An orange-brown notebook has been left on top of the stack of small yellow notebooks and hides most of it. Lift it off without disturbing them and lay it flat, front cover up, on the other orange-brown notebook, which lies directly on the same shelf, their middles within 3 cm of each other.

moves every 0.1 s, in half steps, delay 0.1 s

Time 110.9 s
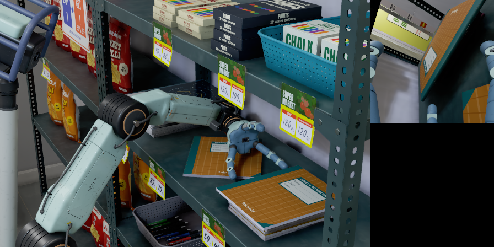C524 R545680599531509405498600508142t500418647i571541647m429541647e459652604

hold
hold
hold
hold
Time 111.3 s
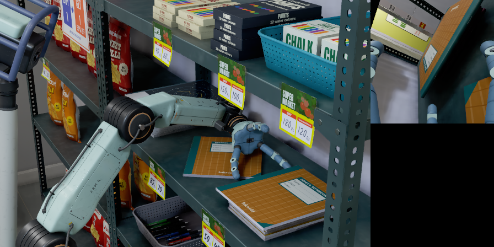C524 R546680600529509405497600508142t500418647i571541647m429541647e462655606

R502504495
R505508487
R508510476
R511512468
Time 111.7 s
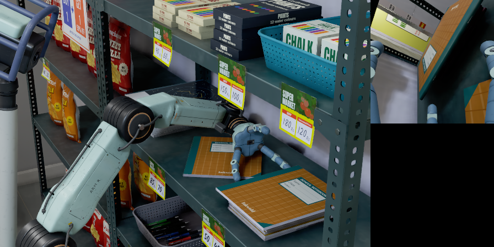C524 R547682598530508405497600508142t500418647i571541647m429541647e462655605

R511512463
R510510462
R510504462
R513500462
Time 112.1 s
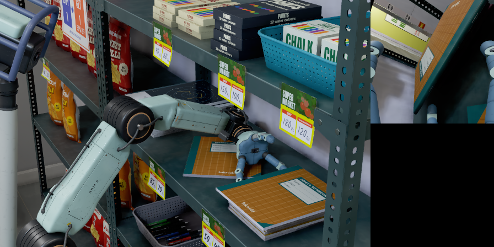C524 R549684590530508405497600508142t500418647i571541647m429541647e463653602

R513500462
R512500465
R507496474499500498500
R505490484496500497500
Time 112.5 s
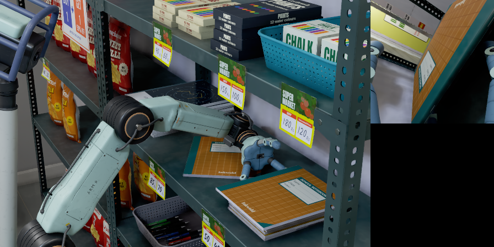C524 R552684582529508405497600508142t500418647i571541647m429541647e463652598

R504484494492500497500
R501478502489500496500
R498474505487500497500
R497474504487500497500
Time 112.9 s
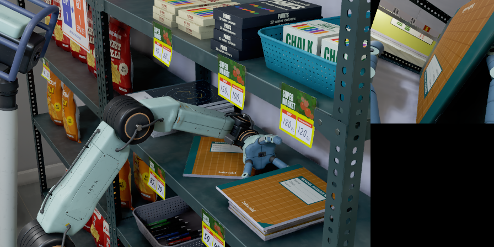C524 R552680581530502405499600502142t500418647i571541647m429541647e463651598

R497482504491500496500
R499488503494500496500
hold
R500496500
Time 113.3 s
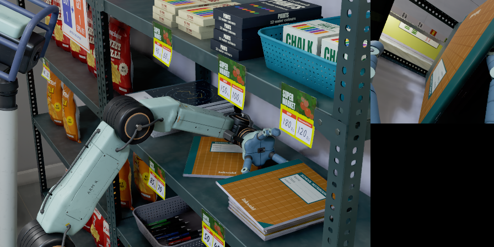C524 R552676582530495405501600495142t500418647i571541647m429542647e463652598

Rm499499500
hold
Rt500500499
Rt500507502m500498500
Rt500522507
Rt500522506
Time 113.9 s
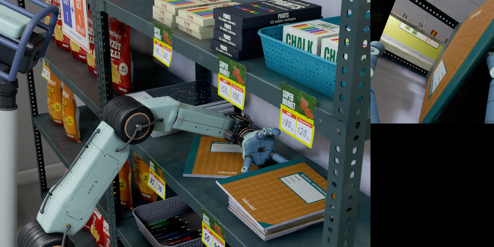C524 R552676582530495405501600495142t500422647i571541647m429542646e463652598

Rt500523505
Rt500527501
Rt500528498
Rt500528496
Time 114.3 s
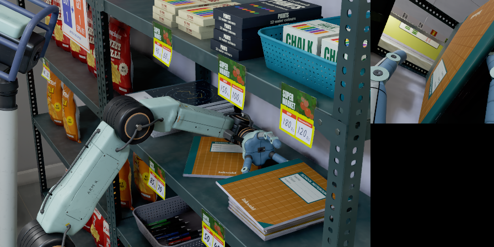C524 R552676582530495405501600495124t500454654i571541647m429541646e463652598

Rt500527492
Rt500526490
Rt500525487
Rt500523485
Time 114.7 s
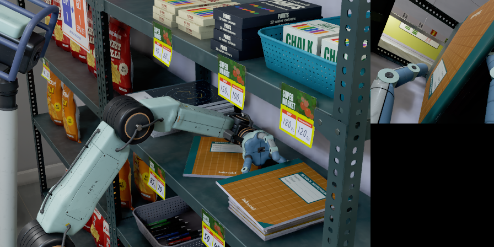C524 R552676582530495405501600495101t500488644i571541647m429541646e463652598

Rt500521483
Rt500518481
Rt500515482
Rt500512486
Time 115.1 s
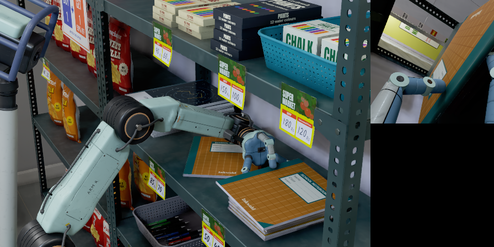C524 R552676582530495405501600495103t500514623i571541647m429541646e463652598

R500498500t500510491
R500496500497500499500t500509494i500498501
R498488501495500498500t500507494i499496501m500496501
R497482504492500497500t500506494i499494502m501495502
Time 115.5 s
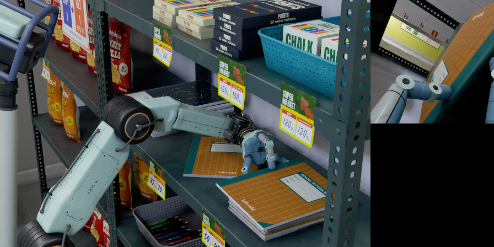C524 R552675582530493405501600494110t500520620i572545646m429544645e463652598

R498474505491500496500i498493502m501494502
R498472505488500495500
R499476503488500495500
R498484501489500496500
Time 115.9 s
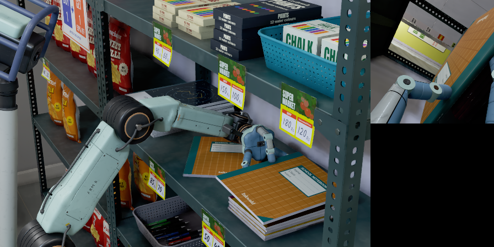C524 R552670583529486405504599487111t500521620i571546645m428546645e463651598

R500490500
hold
hold
hold
R494498505500496500500
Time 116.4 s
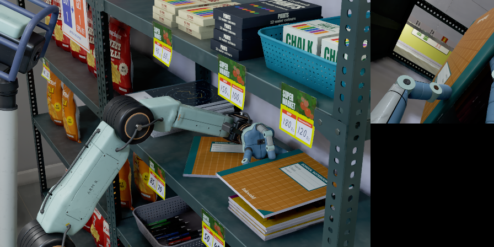C524 R552668583529483406505599484111t500521620i571546645m428546645e463652598

R487498511501492502500
R478496520501484502500
R471494528502478504500
R461492537503472505500
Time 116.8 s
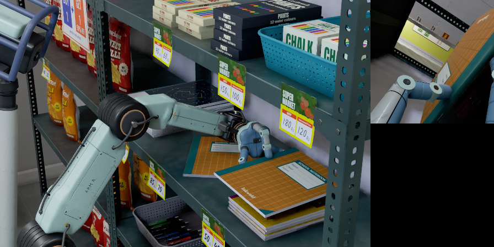C524 R549668585536484408505599485111t500521620i571546645m428546645e459648597

R454492543504466504500
R451492545504464503500
R452494542502464504500
R452498542499464503500
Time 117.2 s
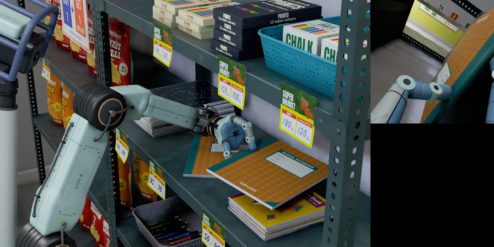C524 R541666595557488419506599489111t500521620i571546645m428546645e445640592

R452498542499464503500
R452500542498464501500
R452502542500462500500
R452504542500464500500
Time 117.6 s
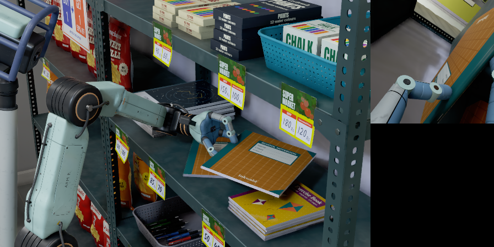C524 R531666605577489438506599491111t500521620i571546645m428546645e432633584

R452506544499464498500
R452508546498464496500
R450510547498462496500
R449514550501462497500
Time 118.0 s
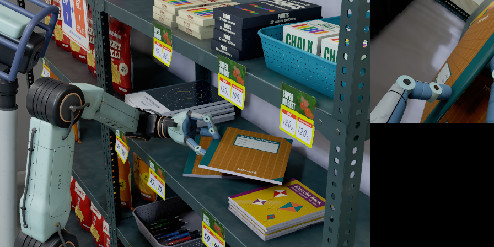C524 R521668615592489461509599493111t500521620i571547645m428546645e423631575

R450516552501464497500
R453518554501466497500
R459520552501468497500
R469524540501476502500
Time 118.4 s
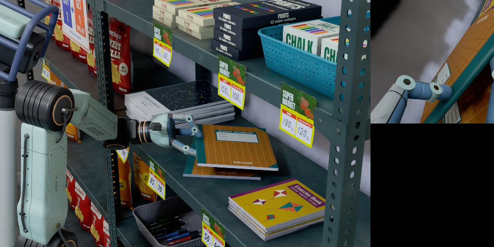C524 R510671627598488488512599497111t500521620i571547645m428546645e420630568

R478524531501482506500
R489522519499490507500
R497518508499496507500
R501514502500498504500
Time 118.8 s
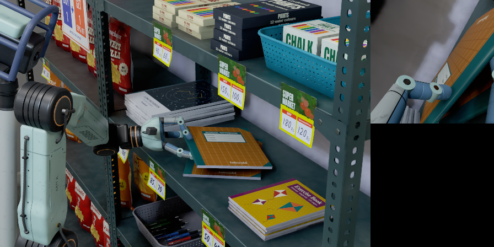C524 R504676635600492502508600500111t500521620i571547645m428546645e420630567

R502508499499500503500
R502504499501500502500
hold
hold
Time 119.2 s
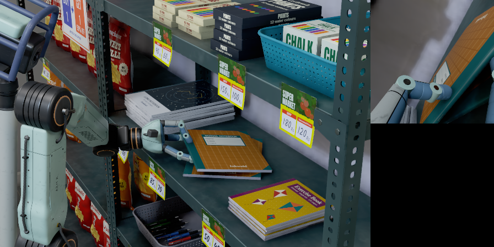C524 R505679635600495502505600500111t500521620i571546645m428545645e420630567

R500500500t500504495i498495502m501496502
R501502502499500503500t500501499i500498501m500498501
R503504501499500507500t500499500i500499500m501500500
R502504499500500509500t500497501i500499500m501500500
R501504497500496509500t500496501
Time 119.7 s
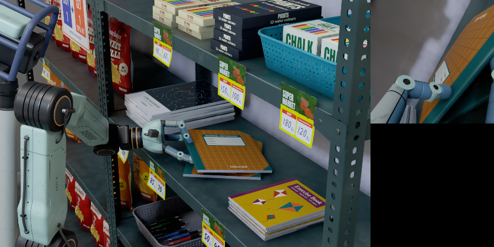C524 R505679635600497502503600500111t500520621i572547645m428545645e419630567

R498506501500492509500t500462518i500497501m500497501
R495508498500488509500t500422523i500495501m500495501
R490508498500482509500t500426524i499494502m500494502
R488506499498480510500t500439509i499494501m501495501
